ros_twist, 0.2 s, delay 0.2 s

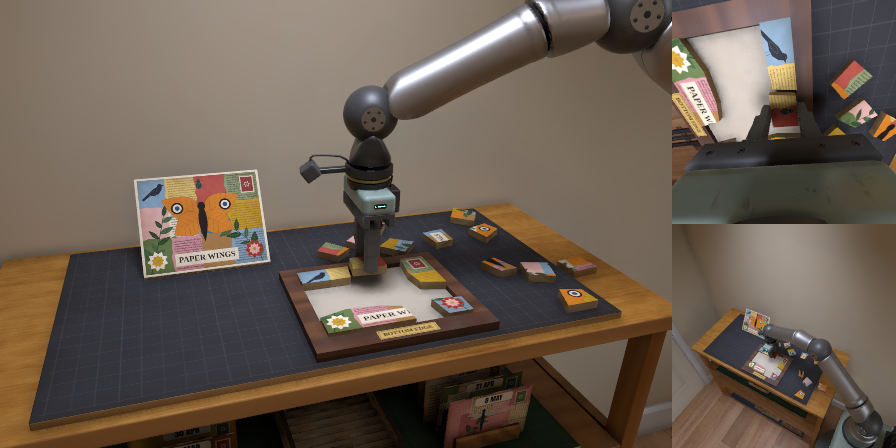R 659 -186 55, 0 0 -100, -5 -100 0, 37. Base. Camera 942 545 449, -28 -87 -40, -95 30 1

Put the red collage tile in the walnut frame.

twist: {linear: {x: 0.006, y: -0.012, z: -0.021}, angular: {x: 0.00, y: 0.00, z: 0.00}}
gripper: {position: 0.035}
cmd_vel: {linear: {x: 0.000, y: 0.000}, angular: {z: 0.00}}
